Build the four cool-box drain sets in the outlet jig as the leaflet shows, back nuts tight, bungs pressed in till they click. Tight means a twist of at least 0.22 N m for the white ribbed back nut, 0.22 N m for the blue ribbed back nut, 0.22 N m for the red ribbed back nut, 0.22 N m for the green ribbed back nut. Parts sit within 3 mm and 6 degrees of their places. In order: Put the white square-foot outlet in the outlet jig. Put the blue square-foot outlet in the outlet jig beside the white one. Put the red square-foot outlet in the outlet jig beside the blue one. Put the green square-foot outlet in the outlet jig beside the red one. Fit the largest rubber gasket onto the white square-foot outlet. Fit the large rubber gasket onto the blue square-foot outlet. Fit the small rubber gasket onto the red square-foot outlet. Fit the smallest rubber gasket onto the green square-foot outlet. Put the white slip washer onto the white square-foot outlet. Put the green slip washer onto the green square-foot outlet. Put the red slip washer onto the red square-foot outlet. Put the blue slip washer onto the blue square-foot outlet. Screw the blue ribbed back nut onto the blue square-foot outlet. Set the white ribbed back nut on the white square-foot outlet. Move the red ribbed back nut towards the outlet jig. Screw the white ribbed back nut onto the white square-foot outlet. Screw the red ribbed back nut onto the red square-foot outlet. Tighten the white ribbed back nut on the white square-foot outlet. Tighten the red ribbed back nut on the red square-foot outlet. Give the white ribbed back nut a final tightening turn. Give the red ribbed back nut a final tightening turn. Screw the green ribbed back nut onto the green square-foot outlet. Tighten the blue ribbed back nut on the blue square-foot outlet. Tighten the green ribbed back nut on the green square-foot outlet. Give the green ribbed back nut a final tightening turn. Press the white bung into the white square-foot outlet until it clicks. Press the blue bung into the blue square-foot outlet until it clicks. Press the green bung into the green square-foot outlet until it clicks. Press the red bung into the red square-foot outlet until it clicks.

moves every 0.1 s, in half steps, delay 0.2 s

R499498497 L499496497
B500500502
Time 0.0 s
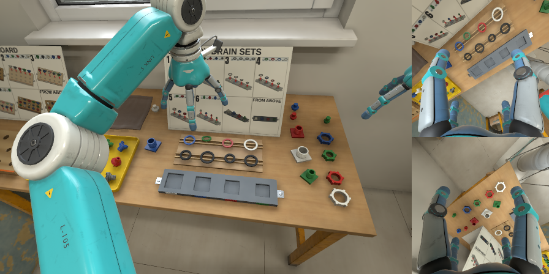C551 R600591334500600499400500500126t500427623i572500623m500572623r428500623e654568296 L487586346500600500600500499126t500573623i573500623m500427623r427500623e443561296

B500500508
R501496498 L501498498 B500500517
B500500526
R498496499 L498498496 B500501534
B500503540
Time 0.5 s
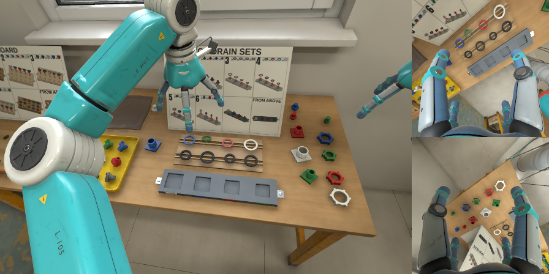C551 R595591336500600499400500496126t500427623i572500623m500572623r428500623e651568301 L483586344500600500600500504126t500573623i573500623m500427623r427500623e440561292

R498498499 L498498499 B500504546
B500506552
R498496499 L498496499 B500507558
B500510563
B500512567
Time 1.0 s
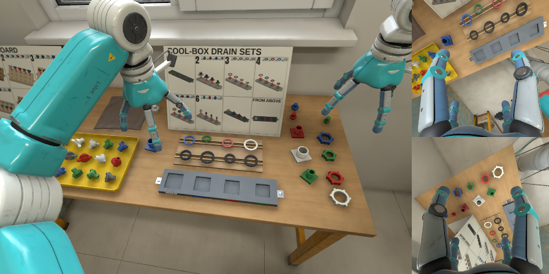C551 R574591343500600499403500477126t500427623i572500623m500572623r428500623e635568319 L462586329500600500598500522126t500573623i573500623m500427623r427500623e429561271

B501514572
B502517576
R498498499 B503520578
L498498499 B503523575
R498496499 B503525570
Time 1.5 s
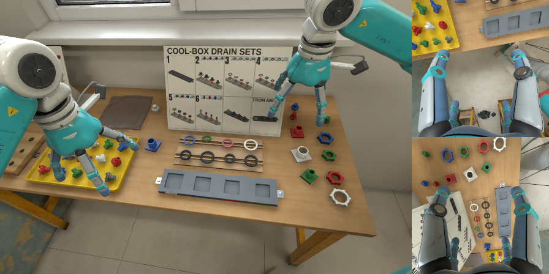C551 R539591347500600499413500450126t500427623i572500623m500572623r428500623e604568341 L435586301500600500587500549126t500573623i573500623m500427623r427500623e421561236

B503529569
B503532570
B503534566
B503538559
B502541550
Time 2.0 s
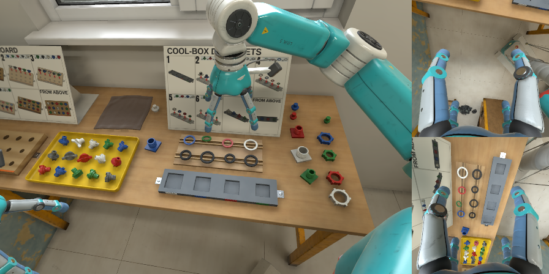C551 R499591340501600499434500425126t500427623i572500623m500572623r428500623e563568356 L415586264500600500567500574126t500573623i573500623m500427623r427500623e423561198

B501544545
B501547541
B500549536
R502498501 B500551530
B499553526
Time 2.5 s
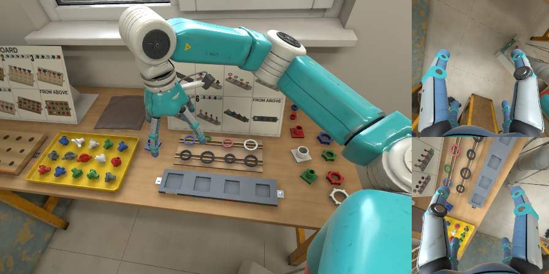C551 R471591328501600499454500411126t500427623i572500623m500572623r428500623e529568359 L408586234500600500547500588126t500573623i573500623m500427623r427500623e432561171

B499556518
B498557513
L501494498 B498559504
R504496501 B497560499
B497560496
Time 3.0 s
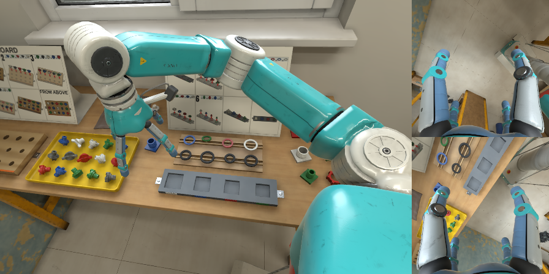C551 R458591321501600500464500407126t500427623i572500623m500572623r428500623e512568358 L407586220500600500536500593126t500573623i573500623m500427623r427500623e438561160

B501560497
B510560497
L494502501 B521560485
B531560481
B540559479
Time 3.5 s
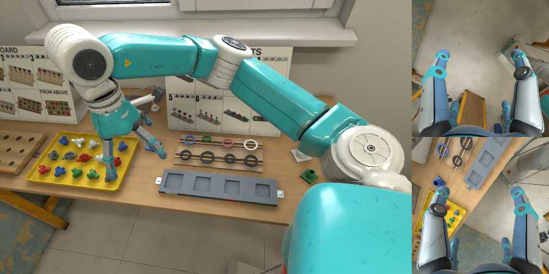C551 R449591320501600500467500406126t500427623i572500623m500572623r428500623e502568359 L401586218500600500533500594126t500573623i573500623m500427623r427500623e433561160

R503494499 B548558478
B554557478
B558556478
B561555478
B562554478
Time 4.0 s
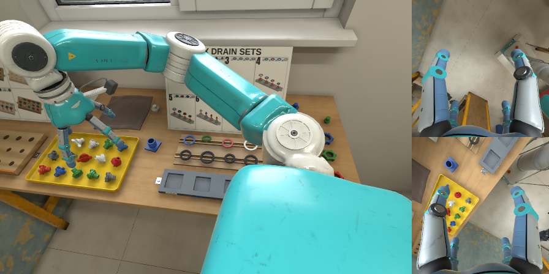C551 R421591330501600499468500405126t500427623i572500623m500572623r428500623e474568368 L373586227500600500533500594126t500573623i573500623m500427623r427500623e406561169

B561552478
B557551477
L504496501 B552551477
B545550477
B535549477
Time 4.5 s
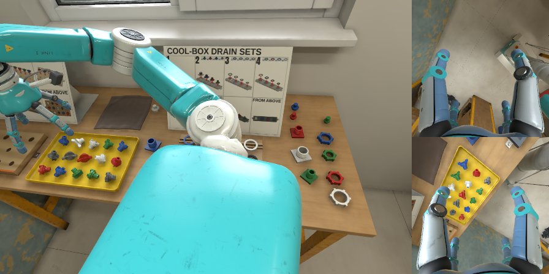C551 R389591340501600499468500405126t500427623i572500623m500572623r428500623e442568379 L341586238500600500533500594126t500573623i573500623m500427623r427500623e375561179

B525549477
B515549476
hold
B499549471
B496547479
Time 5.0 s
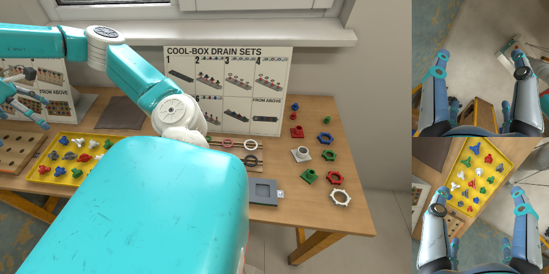C551 R378591346501600500466500406126t500427623i572500623m500572623r428500623e432568384 L328586244500600500535500594126t500573623i573500623m500427623r427500623e360561186

B495546481
B495545477
R503498502 B494543475
B494542465
B494540464
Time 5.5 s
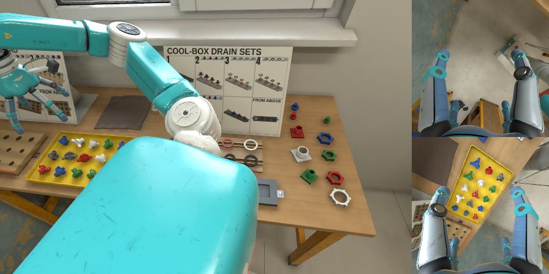C551 R390591355501600499455500411126t500427623i572500623m500572623r428500623e448568386 L328586260500600500546500589126t500573623i573500623m500427623r427500623e353561198

B495538458
L500498500 B495536447
R503498502 L502496504 B495534439
B495531438
R501496498 B495528436
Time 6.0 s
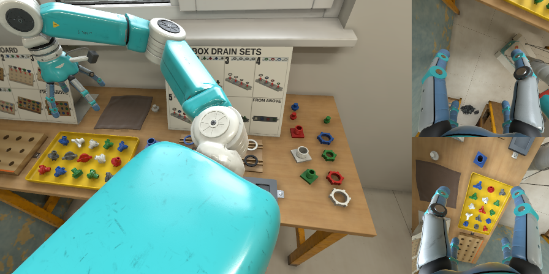C551 R413591366500600499438500422126t500427623i572500623m500572623r428500623e476568385 L333586286500600500563500578126t500573623i573500623m500427623r427500623e344561220

B496526431
B496523428
R500498500 L502498501 B497520424
B498516423
B498514421
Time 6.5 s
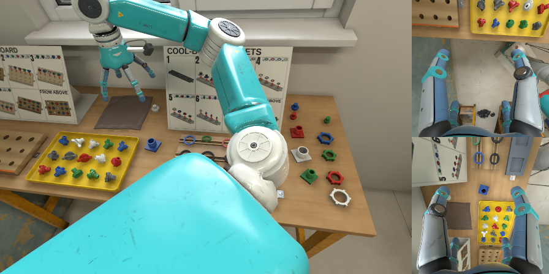C551 R447591374500600499419500442126t500427623i572500623m500572623r428500623e512568375 L348586319500600500582500558126t500573623i573500623m500427623r427500623e340561253

B499511417
R503496499 B500507421
B500504421
B501502422
B502498427
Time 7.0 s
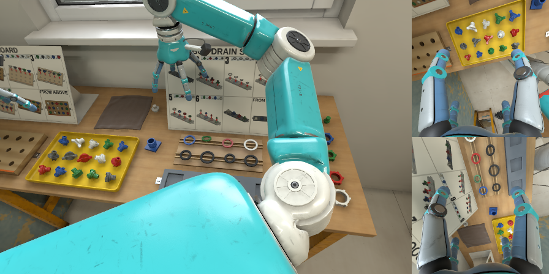C551 R482591373500600499405500468126t500427623i572500623m500572623r428500623e545568355 L372586350500600500595500531126t500573623i573500623m500427623r427500623e345561288

B502496430
B502493435
B502491442
B502488450
B501486457
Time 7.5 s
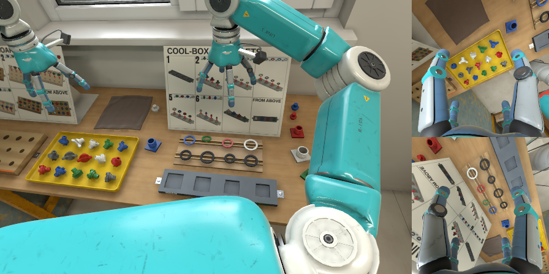C551 R512591366500600499400500493126t500427623i572500623m500572623r428500623e568568332 L399586371500600500600500506126t500573623i573500623m500427623r427500623e357561318

B501484465
B500482472
L499496497 B499481481
R497496498 B498480485
B497479490
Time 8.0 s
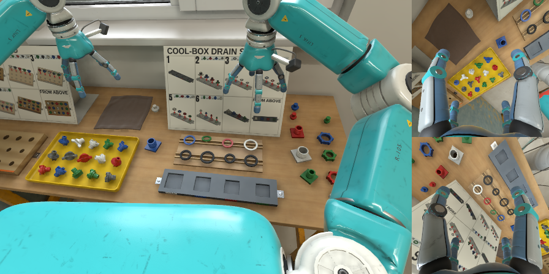C551 R525592361500600499400500506126t500427623i572500623m500572623r428500623e577568320 L414586381500600500600500493126t500573623i573500623m500427623r427500623e366561333

hold
hold
hold
hold
hold
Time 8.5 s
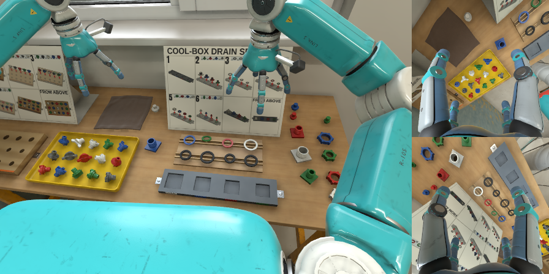C551 R527591360500600499400500508126t500427623i572500623m500572623r428500623e577568318 L416586381500600500600500492126t500573623i573500623m500427623r427500623e367561335

hold
hold
L499498497
hold
hold
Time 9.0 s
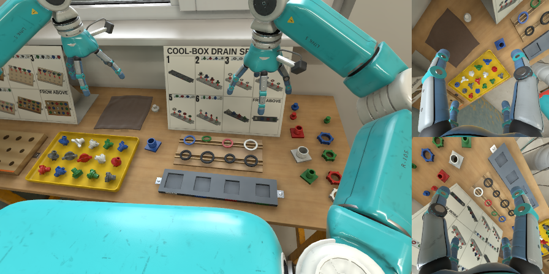C551 R527591359500600499400500508126t500427623i572500623m500572623r428500623e578568318 L416586381500600500600500491126t500573623i573500623m500427623r427500623e367561335

R519520493500494500500t500508500i492500500m500492500r508500500e523498484 L512522493500494500500t500492500i491500500m500509500r509500500e493498496 B500500500
R540544490500488500500t500512500i488500500m500488500r512500500e550494463 L525550488500488500500t500488500i488500500m500512500r512500500e492496495
R561566487500484500500t500511500i489500500m500489500r511500500e562490449 L535572482500484500500t500489500i489500500m500511500r511500500e492506497
R568580480500480500500t500509499i490500499m500490499r510500499e563504443 L539586477500480500500t500491499i490500499m500510499r510500499
R576588478502478501500t500506500i490500500m500489500r510500500 L542600475500478500500t500494500i489500500m500511500r511500500
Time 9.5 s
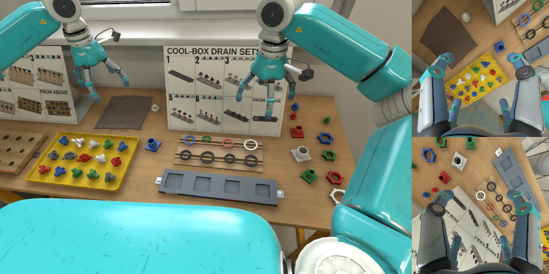C551 R535600358500600499400500500110t500438623i562500624m500562624r438500624e586567311 L421596379499600500600501499110t500562623i562500623m500438624r438500624e366561335

R581594481502478501500t500505500i489500500m500489500r511500500 L549608477500476500500t500495500i489500500m500511500r511500500
R582594480500476500500t500505500i488500500m500488500r512500500 L550608475501476498500t500495500i488500500m500512500r512500500
R578592479501476498500t500506500i489500500m500489500r511500500 L545604475501476498500t500494500i488500500m500512500r512500500
R571586482501480498500t500508500i489500500m500489500r511500500 L539596477500478500500t500492500i488500500m500512500r512500500
R562578485500482500500t500508500i488500500m500488500r512500500 L536586481500482500500t500491500i488500500m500512500r512500500
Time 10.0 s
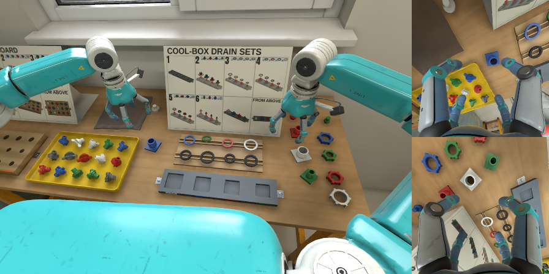C551 R556626352500600500402500479085t500447623i546500623m500546623r454500623e601575295 L433625372500600500598500521085t500553623i546500623m500454623r454500623e369574338

R546562487500484500500t500509500i488500500m500488500r512500500 L526568486500486500500t500491500i488500500m500512500r512500500
R530546491501488498500t500508500i495500500m500495500r505500500 L514548490500488500500t500492500i489500500m500511500r511500500
R513524494t500511500i494500500m500494500r506500500 L506524494t500488500i495500500m500505500r505500500
R504506498t500512500 Lt500488500i496500500m500504500r504500500
Rt500508498i486500496m500486496r514500496 Lt500494500
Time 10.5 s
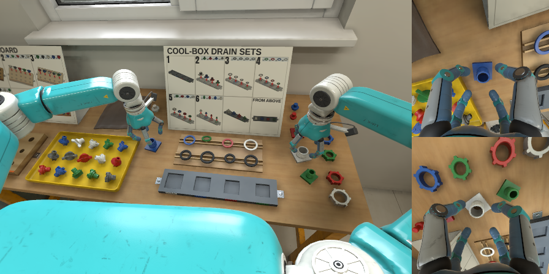C551 R568642349500600500406500467060t500460623i534500624m500534624r466500624e605580288 L439642369500600500594501533056t500539623i531500623m500469623r469500623e373583340

Rt500503500i498500500m500499500r502500500 Lt500493498i486500496m500514496r514500496
Rt500502500i501500500r499500500 Lt500496500i499500500m500501500r501500500
Lt500493498i492500497m500508497r508500497
R498494499 Lt500499501i506500502m500494502r494500502
R497494498m500501500 L499494497i505500501m500495501r495500501
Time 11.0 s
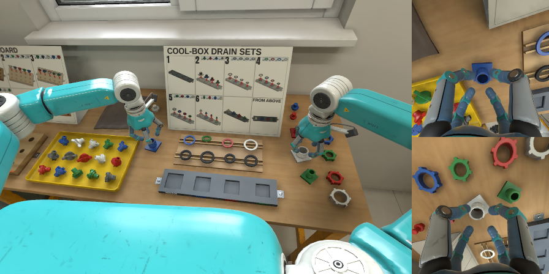C551 R568642349500600500406500467048t500469623i529500623m500530623r471500623e605580288 L439642369500600500594500533039t500528623i524500622m500476622r476500622e373583339

hold
hold
hold
R504516505 L503514495
R508534510499500502500 L505530492503500499500
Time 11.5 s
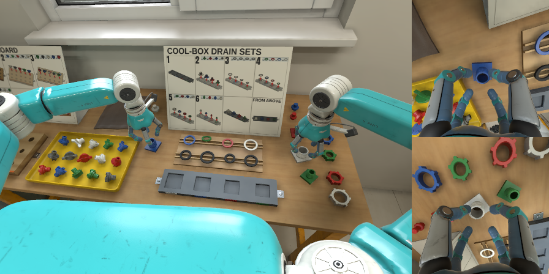C551 R567642349500600500406500467048t500469623i530500623m500531623r470500623e605580288 L439642369500600500594500533044t500529623i529500623m500471623r471500623e373583339

R507542507 L504538493
R503538502 L502532497
R500522500 L499518497
hold
R499496497
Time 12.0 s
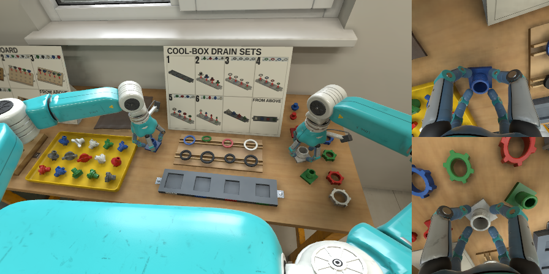C551 R568652351499600499406499467048t500469623i530500623m500531623r470500623e604585290 L440650368500600501594500533044t500529623i529500623m500471623r471500623e374587339

R499496497
hold
hold
hold
R501498498
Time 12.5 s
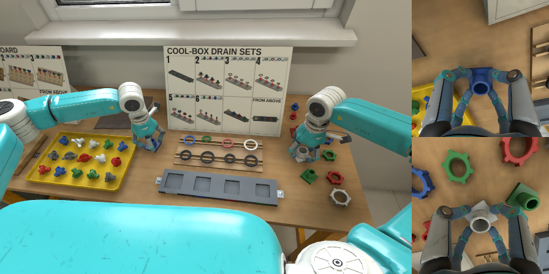C551 R568652351500600499406499467048t500469623i530500623m500531623r470500623e604585289 L440650368500600501594500533044t500529623i529500623m500471623r471500623e373587339

hold
R501496498
hold
hold
Rt500508500i492500500m500491500r508500500
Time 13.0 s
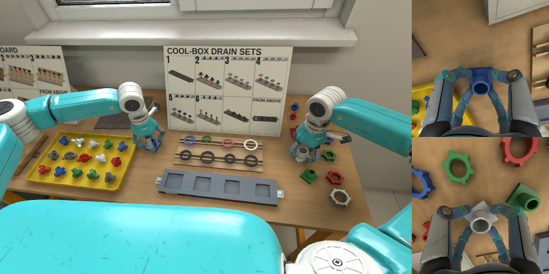C551 R569652351500600499406499467048t500469623i530500623m500531623r470500623e604585289 L440650368500600501594500533044t500529623i529500623m500471623r471500623e373587339

R499498497502498501500t500502499i497500499m500496499r503500499
Rt500506498i490500497m500490497r510500497
Rt500504500i496500500m500495500r504500500
Rt500503501m500497501
R498494499t500502502i499500502m500498502r501500502
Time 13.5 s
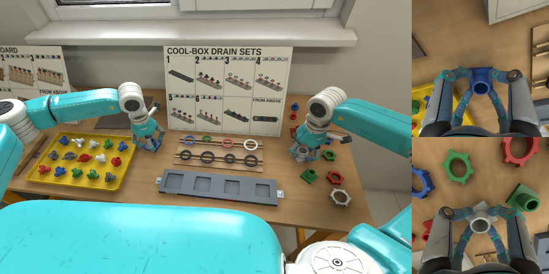C551 R568652351499600500406499466033t500476622i523500621m500523622r477500621e604584289 L440650368500600501594500533044t500529623i529500623m500471623r471500623e373587339

R498476499500496500500t500499500i499500500m500499500r501500500
R492454497500492500500t500505498i492500497m500491496r508500497
R467442493500484500500t500511495i485500493m500484492r515500493
R436442485498474499500t500513494i482500491m500482490r518500491
R406458479499466497500m500483492
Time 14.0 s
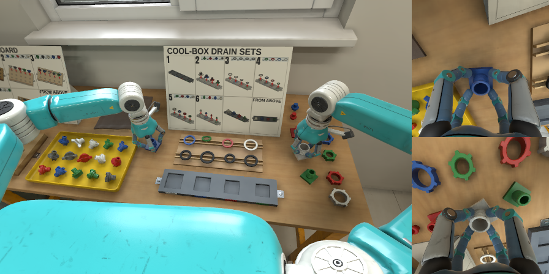C551 R565644350499600500408499460029t500478623i521500622m500520622r479500622e604581290 L440650368500600501594500533044t500529623i529500623m500471623r471500623e373587339

R385478478501462498500t500511495i484500492r516500492
R378490475500462500500
R378496475500462500500
R378496475500462500500 L501496498
R376496474499462502500
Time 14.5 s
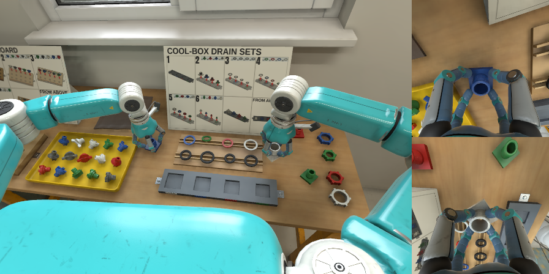C551 R535638345500600500428500431028t500479622i521500622m500520622r479500622e595584304 L440650368500600501594500533044t500529623i529500623m500471623r471500623e373588339

R376498474499462502500
R378498475500462500500
R378496475500462500500
R378496475500462500500
R376496474500462500500
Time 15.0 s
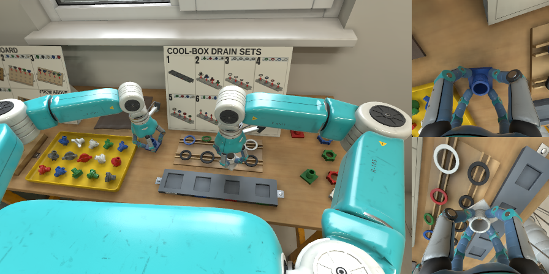C551 R501638339500600499457499410028t500479622i520500622m500520622r479500622e572588322 L440650368500600501594500533044t500529623i529500623m500471623r471500623e374587339

R378498475500464500500
R389500476500466500500
R403502480502470501500
R427508484502476501500
R450514489499482502500
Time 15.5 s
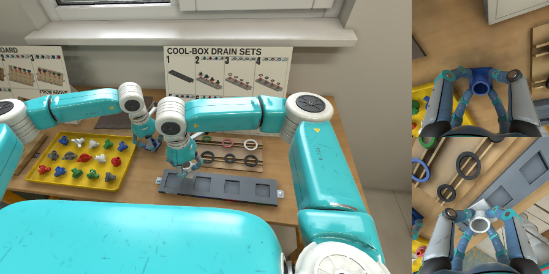C551 R470639333501600500489500401028t500478622i520500622m500520622r479500622e542589331 L440650368500600501594500533044t500529623i529500623m500471623r471500623e374587339

R476510494
hold
R501496498502500501500
hold
R499498497
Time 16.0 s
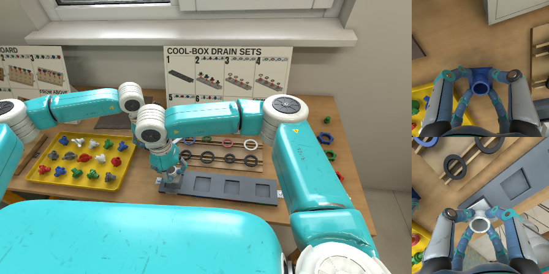C551 R463641331500600499497499400028t500478622i520500622m500520622r479500622e536590332 L440650368500600501594500533044t500529623i529500623m500471623r471500623e374587339

R499508494502494501500
R498516492502490501500
R498518492502490501500
R497520493503492499500
R499518494503496499500
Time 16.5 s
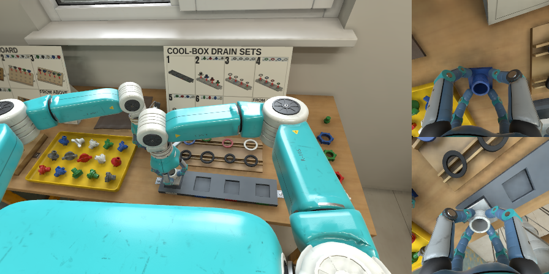C551 R463644330499600501503501400028t500478622i520500622m500520622r479500622e536592331 L440650368500600501594500533044t500529623i529500623m500471623r471500623e374587339

R499512497
R500510500
R500510500
R501508498
R501506498
